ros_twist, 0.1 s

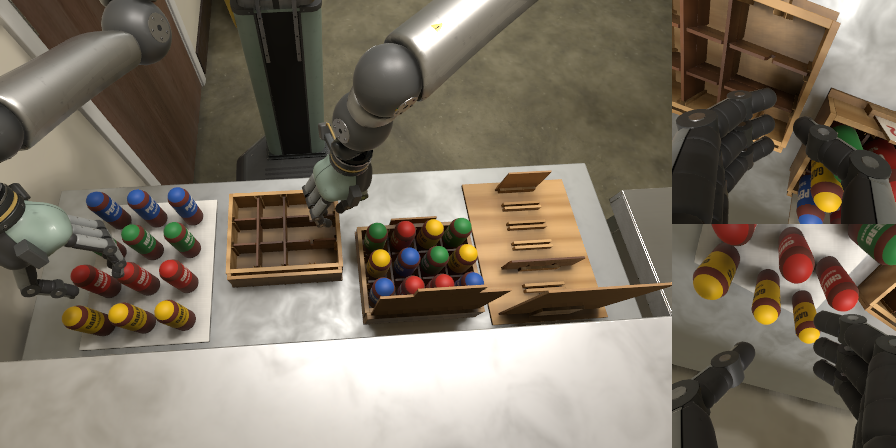R 649 -273 213, 22 18 -96, -59 81 1, 48, tips 0 -33 145, 23 32 146, 0 32 146, -23 32 146. L 535 94 140, 5 -17 -98, -22 96 -17, 14, tips 0 17 145, 23 -15 147, 0 -15 147, -23 -15 147. Base. Camera 832 68 769, -39 4 -92, 8 100 1

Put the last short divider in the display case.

right_twist: {linear: {x: 0.000, y: 0.000, z: 0.000}, angular: {x: 0.00, y: 0.00, z: 0.00}}
right_gripper: {position: 0.048}
right_thumb: {thumb_x: 0.000, thumb_y: 0.000, thumb_z: 0.000}
right_index: {index_x: 0.000, index_y: 0.000, index_z: 0.000}
right_middle: {middle_x: 0.000, middle_y: 0.000, middle_z: 0.000}
right_ring: {ring_x: 0.000, ring_y: 0.000, ring_z: 0.000}
left_twist: {linear: {x: 0.047, y: 0.221, z: 0.073}, angular: {x: -0.01, y: -0.01, z: 0.75}}
left_gripper: {position: 0.014}
left_thumb: {thumb_x: 0.000, thumb_y: 0.000, thumb_z: 0.000}
left_index: {index_x: 0.000, index_y: 0.000, index_z: 0.000}
left_middle: {middle_x: 0.000, middle_y: 0.000, middle_z: 0.000}
left_ring: {ring_x: 0.000, ring_y: 0.000, ring_z: 0.000}
cmd_vel: {linear: {x: 0.000, y: 0.000}, angular: {z: 0.00}}
